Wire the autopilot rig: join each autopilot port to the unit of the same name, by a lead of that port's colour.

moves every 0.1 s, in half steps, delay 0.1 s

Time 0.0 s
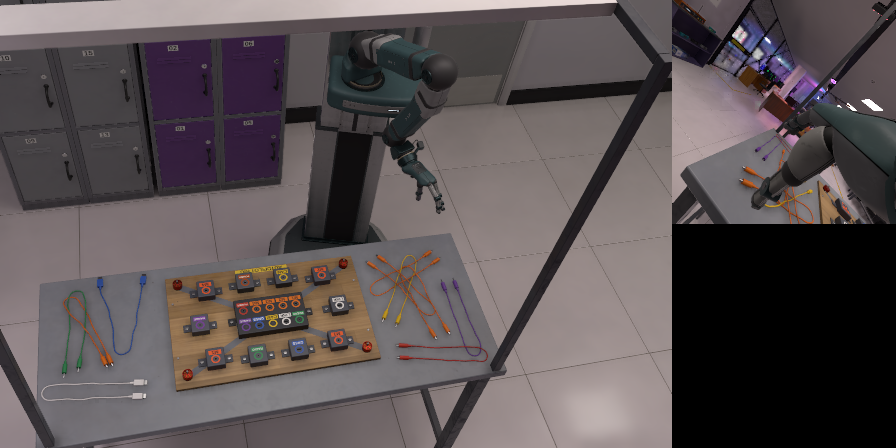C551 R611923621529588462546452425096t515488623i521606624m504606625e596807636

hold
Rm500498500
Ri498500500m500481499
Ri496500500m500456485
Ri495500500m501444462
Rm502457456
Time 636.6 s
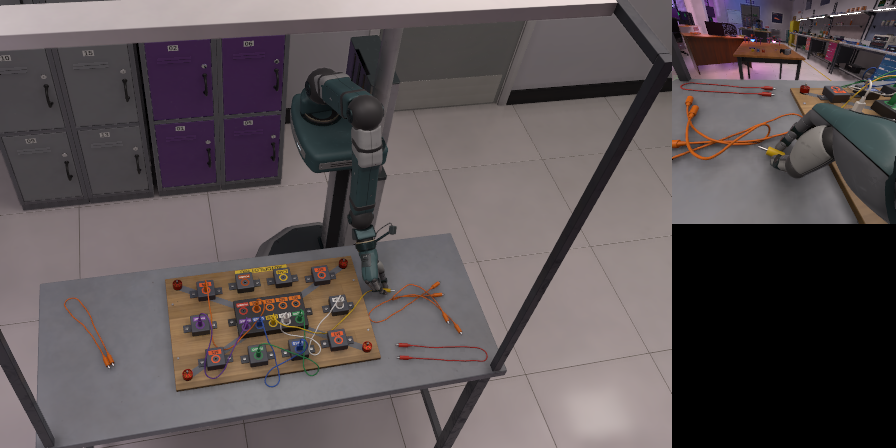C551 R579960562557580482469500405001t514535624i517557625m506545563e548833619

R503508499487518467500
R503510499484516468500
R503512499482514467500
R504514498482512467500
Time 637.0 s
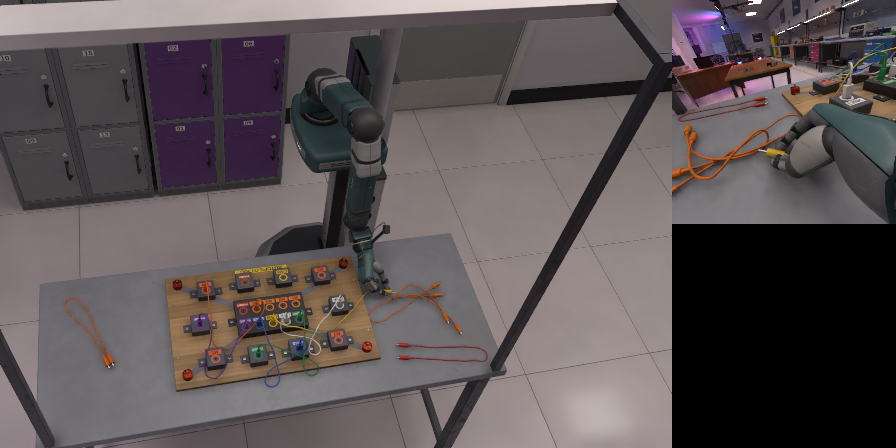C551 R580961561570563466457500410001t514535624i517557625m506545563e550841615

R505514499482510467500
R505514499484508468500
R503512499489506480500
R501508498495502493500
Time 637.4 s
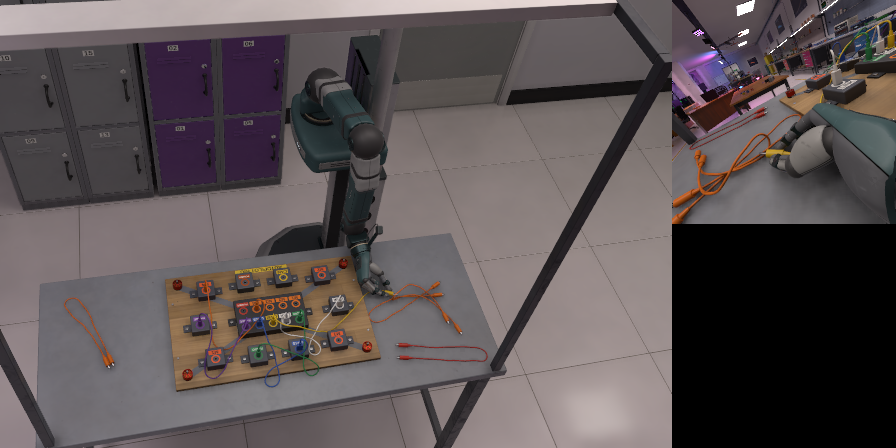C551 R581961561580540455450500413001t516535624i517557625m506545563e552854612

hold
hold
Ri501490496
Rt500507498i500493497m500500502
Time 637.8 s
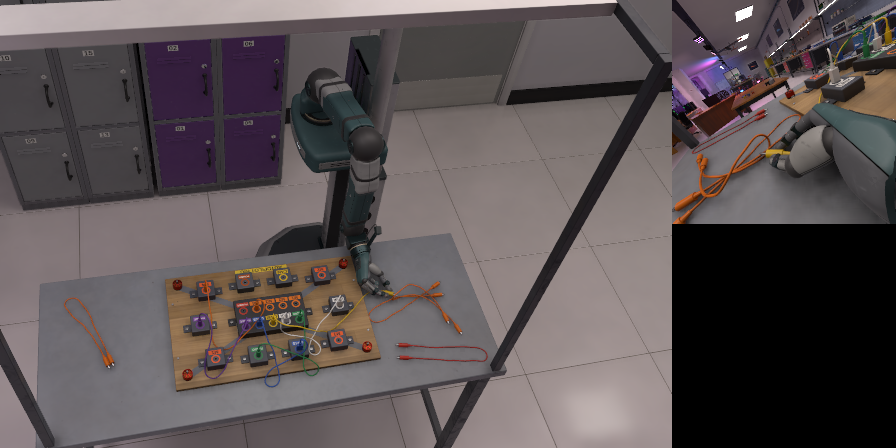C551 R581961561580539454450500413001t516535624i517557625m506545563e552856612

Rt499500500i499500499m500498507
Rt499496500i499505500m500499507
Rt499495501i499505501
Rt498495501i499505501m500500503
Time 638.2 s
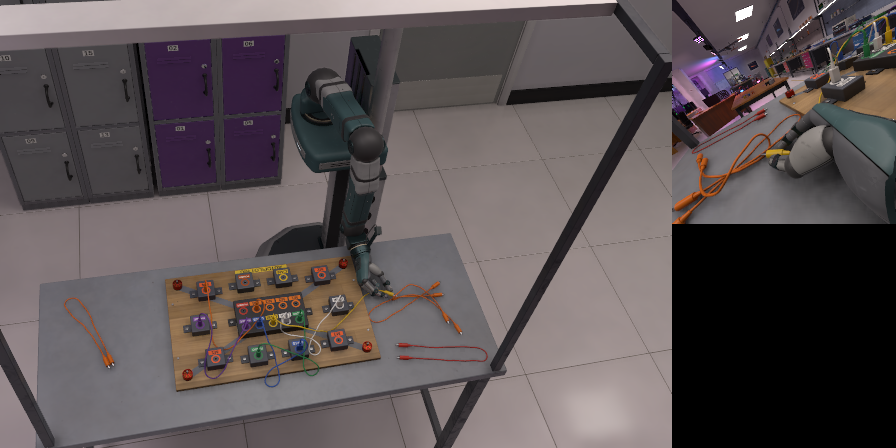C551 R581962561580539454450500413003t516534624i516559625m506544569e552856612

Rt498496501i499505501m500500504
Rt498496501i499505501m500500505
Rm500500505
Rt497497500i498505500m500500505
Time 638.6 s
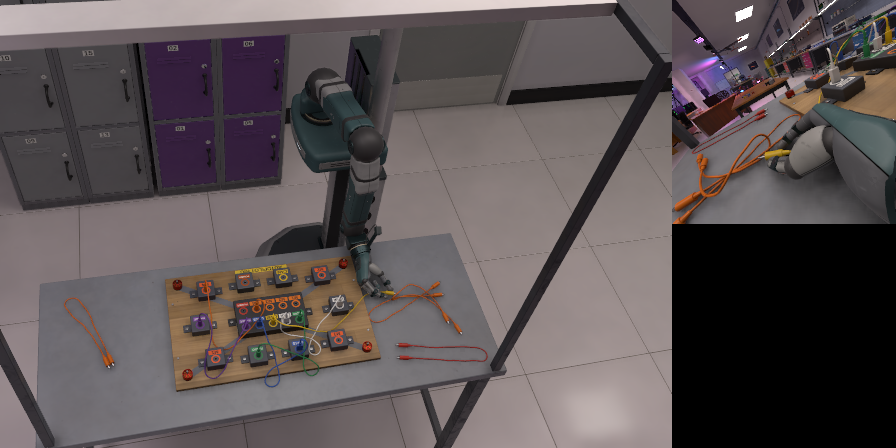C551 R581962561580538454450500413007t516531625i516562625m506544573e552856612

Rm500500504
hold
Rt498504500i500499501m500501500
Rt499505500i500498501m500500498
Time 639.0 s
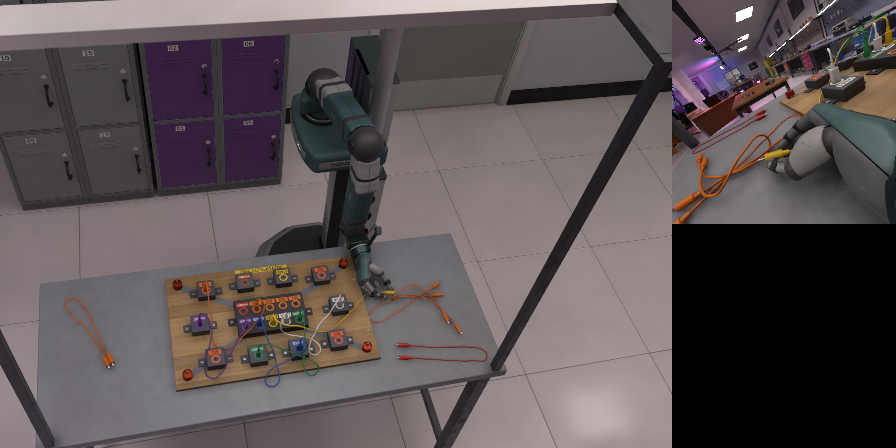C551 R581961560580538454450500413008t516530624i515563625m506543577e552856612

Ri500497501
Rt499506500i500494500m500500498
Rt499505500i501494500
Rt499501500i501493500
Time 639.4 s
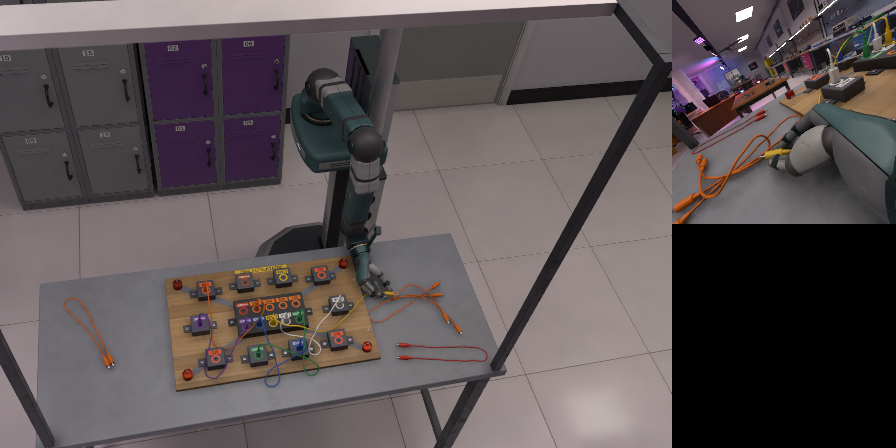C551 R581961560580538454450500413003t516534625i516560626m506544575e552856612

Rt499506498i501492498
Rt500512497i502487496m500500497
Rt500516495i502483494
Rm500500497
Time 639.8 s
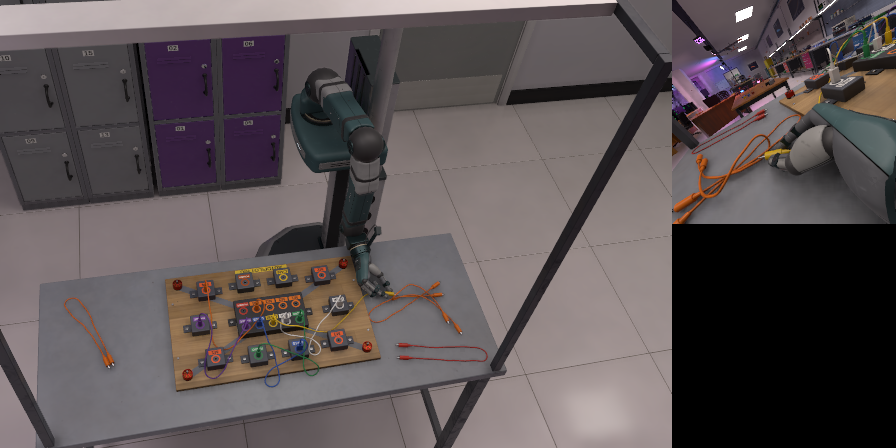C551 R581962560580538454450500413001t517535625i516558627m506544573e552856612

R502504501m500500497
Rm500500497
hold
R499502502t500515495m500500497
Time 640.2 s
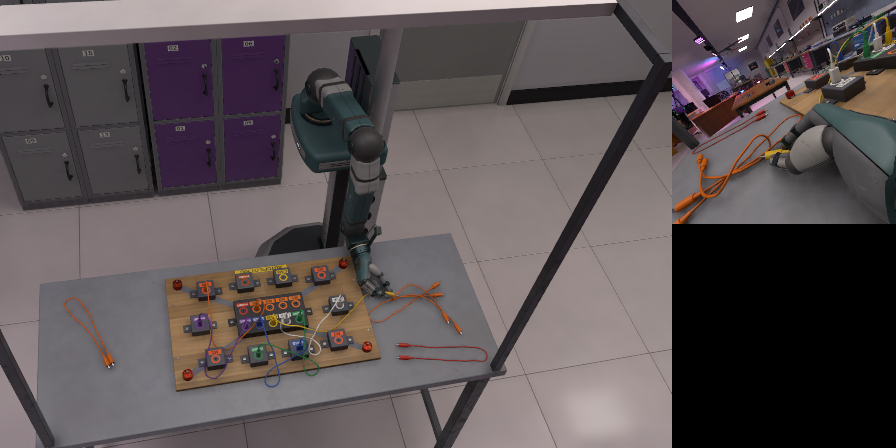C551 R581961560580538454450500413000t516536625i516558627m506544569e552856612

R495484501501500503500
R487462499500500507500t500516495i503483494m500500497
R473442496497502512500t500514496i502485495m500500497
R457434494497504517500t500510497i502489497m500500497
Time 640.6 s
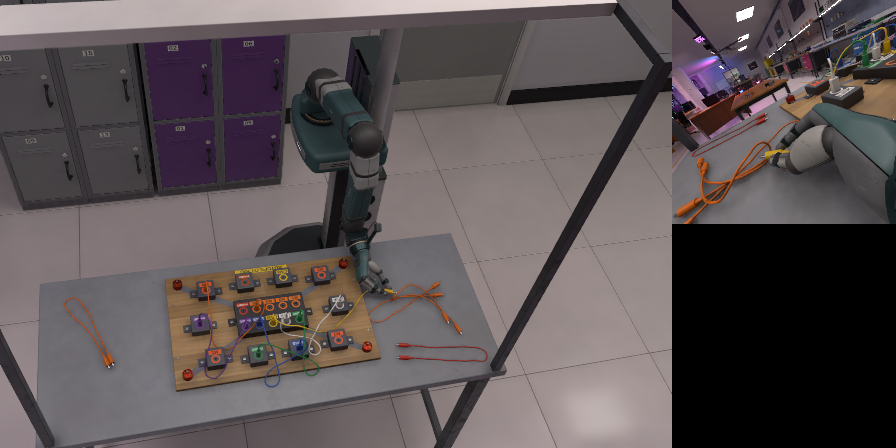C551 R579956560579541453450498414000t516536625i516557626m506544566e551852612

R451432492496504519500t500510497i502491497m500501498
R451432492498504520500
R452432491497502521500
R455428490498502524500m500500501
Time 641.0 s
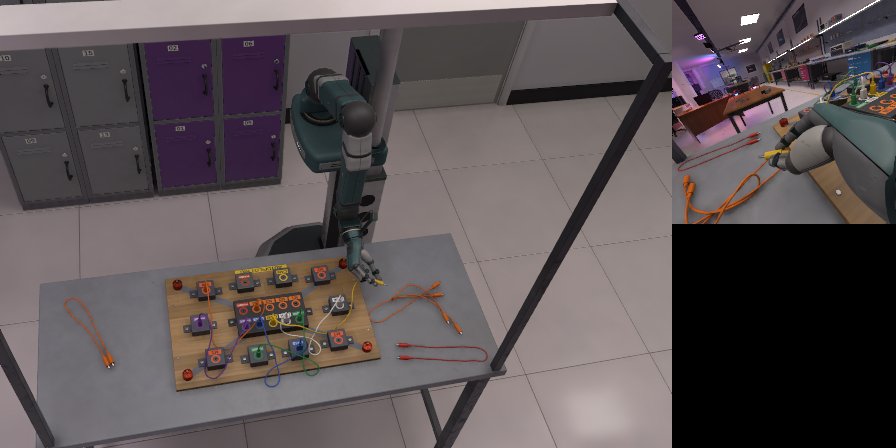C551 R568943559571550451448490415001t516535625i516558626m506545564e544836616

R459428487498500527500
R461426487497498529500
R462426485497496529500
R461426484498496531500
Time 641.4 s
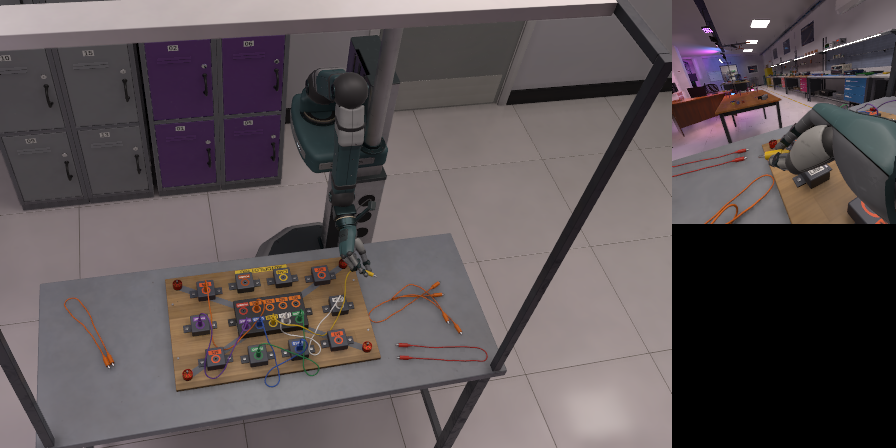C551 R560928556560562450452478415001t516535625i516558626m506545565e536820624

R455430485500496532500
R448436486500496535500
R441444486500496535500
R435454488502498536500
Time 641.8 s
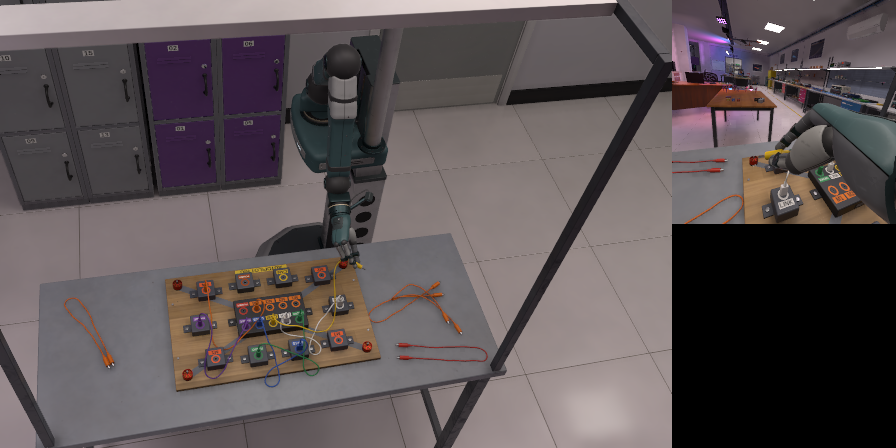C551 R549914553545575451461467414001t516535625i516558626m506545565e530807636

R433462488502498536500
R434468489503498534500i501489497
R448476493503498527500
R465484496502498517500i501490497
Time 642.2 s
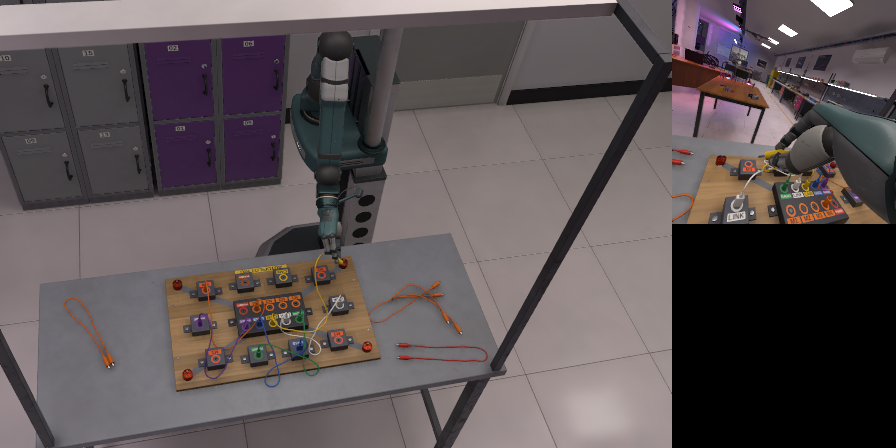C551 R535907550526584453472460413001t516535625i516558627m506545565e525800645

R483492497
R493498500501500503500
R497500501
hold
